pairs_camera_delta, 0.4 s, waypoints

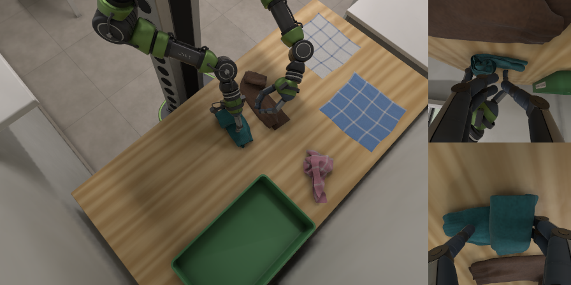R 69 -93 1024, 3 39 92, -42 -83 36, 84, tips 0 -52 146, 12 50 147, -12 50 147. L 176 -130 983, -72 56 42, 48 83 -29, 4, tips 0 11 146, 12 -10 146, -12 -10 147. Base. Camera 1750, 1 -33 -94

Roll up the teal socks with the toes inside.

R: position x=+48 y=+78 z=-51 rotation rx=+6.1 ry=-2.4 rz=+0.8 grip=+1 thumb thumb_x=+0 thumb_y=+0 thumb_z=+0 index index_x=+0 index_y=+0 index_z=+0 middle middle_x=+0 middle_y=+1 middle_z=+0 | L: position x=+0 y=+0 z=+0 grip=+1 thumb thumb_x=+0 thumb_y=+1 thumb_z=+0 index index_x=+0 index_y=+0 index_z=+0 middle middle_x=+0 middle_y=+0 middle_z=+0 | base forward=+0 left=+0 turn_left=+0.0
